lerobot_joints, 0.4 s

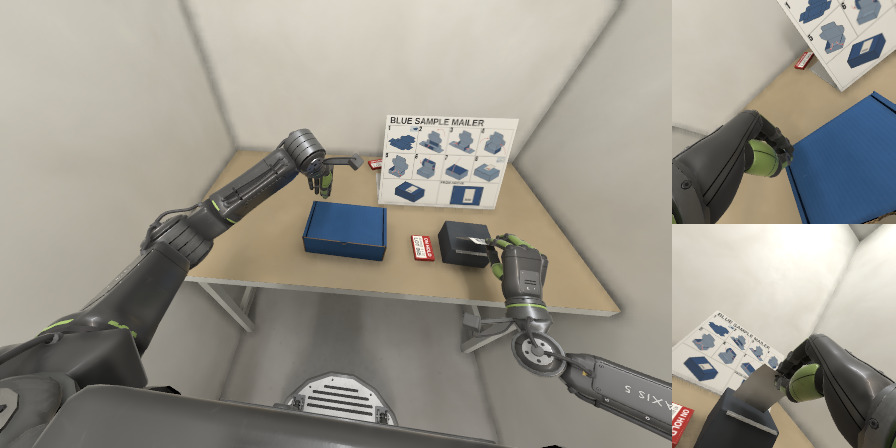R joints 15 78 -62 129 -67 -69 124, 444 -313 164, 90 -3 -44, 44 -4 90, 0, tips 15 40 124, 21 51 125, 4 51 125, -12 46 121, -28 49 109. L joints 62 23 -54 91 34 -88 47, 590 95 152, 0 0 -100, -100 4 0, 0, tips 15 -41 123, 21 -51 126, 4 -50 125, -13 -51 122, -28 -53 109. Torso joints 418. Base. Head 7 49. Camera 100 7 584, 65 8 -75, 12 -99 0
{"right_j1.pos": 14.6, "right_j2.pos": 77.9, "right_j3.pos": -62.5, "right_j4.pos": 128.9, "right_j5.pos": -66.8, "right_j6.pos": -69.1, "right_j7.pos": 124.1, "right_grip.pos": 0, "right_thumb_x.pos": 15.1, "right_thumb_y.pos": 39.8, "right_thumb_z.pos": 123.5, "right_index_x.pos": 20.7, "right_index_y.pos": 50.7, "right_index_z.pos": 125.3, "right_middle_x.pos": 4.1, "right_middle_y.pos": 50.5, "right_middle_z.pos": 125.4, "right_ring_x.pos": -11.8, "right_ring_y.pos": 46.0, "right_ring_z.pos": 120.7, "right_little_x.pos": -27.7, "right_little_y.pos": 48.8, "right_little_z.pos": 109.2, "left_j1.pos": 62.0, "left_j2.pos": 22.9, "left_j3.pos": -53.8, "left_j4.pos": 90.6, "left_j5.pos": 34.4, "left_j6.pos": -87.6, "left_j7.pos": 46.5, "left_grip.pos": 0, "left_thumb_x.pos": 14.6, "left_thumb_y.pos": -41.3, "left_thumb_z.pos": 123.5, "left_index_x.pos": 21.0, "left_index_y.pos": -51.3, "left_index_z.pos": 125.7, "left_middle_x.pos": 4.4, "left_middle_y.pos": -49.7, "left_middle_z.pos": 124.8, "left_ring_x.pos": -12.5, "left_ring_y.pos": -50.7, "left_ring_z.pos": 121.8, "left_little_x.pos": -27.7, "left_little_y.pos": -53.1, "left_little_z.pos": 109.5, "t1.pos": 417.7, "forward.pos": 0.0, "left.pos": 0.0, "turn_left.pos": 0.0, "pan.pos": 6.7, "tilt.pos": 48.7}

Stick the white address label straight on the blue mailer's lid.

{"right_j1.pos": 20.9, "right_j2.pos": 56.6, "right_j3.pos": -63.4, "right_j4.pos": 130.9, "right_j5.pos": -62.1, "right_j6.pos": -75.1, "right_j7.pos": 104.9, "right_grip.pos": 1, "right_thumb_x.pos": 16.2, "right_thumb_y.pos": 51.0, "right_thumb_z.pos": 119.6, "right_index_x.pos": 20.1, "right_index_y.pos": 43.6, "right_index_z.pos": 122.5, "right_middle_x.pos": 4.4, "right_middle_y.pos": 46.3, "right_middle_z.pos": 123.3, "right_ring_x.pos": -11.7, "right_ring_y.pos": 45.7, "right_ring_z.pos": 120.6, "right_little_x.pos": -27.7, "right_little_y.pos": 48.7, "right_little_z.pos": 109.2, "left_j1.pos": 62.0, "left_j2.pos": 22.8, "left_j3.pos": -53.7, "left_j4.pos": 90.6, "left_j5.pos": 34.5, "left_j6.pos": -87.6, "left_j7.pos": 46.5, "left_grip.pos": 0, "left_thumb_x.pos": 14.7, "left_thumb_y.pos": -44.6, "left_thumb_z.pos": 123.2, "left_index_x.pos": 21.2, "left_index_y.pos": -47.9, "left_index_z.pos": 124.6, "left_middle_x.pos": 4.4, "left_middle_y.pos": -49.5, "left_middle_z.pos": 124.7, "left_ring_x.pos": -12.6, "left_ring_y.pos": -50.6, "left_ring_z.pos": 121.8, "left_little_x.pos": -27.7, "left_little_y.pos": -53.0, "left_little_z.pos": 109.5, "t1.pos": 417.0, "forward.pos": 0.0, "left.pos": -0.1, "turn_left.pos": 0.0, "pan.pos": 6.7, "tilt.pos": 48.7}
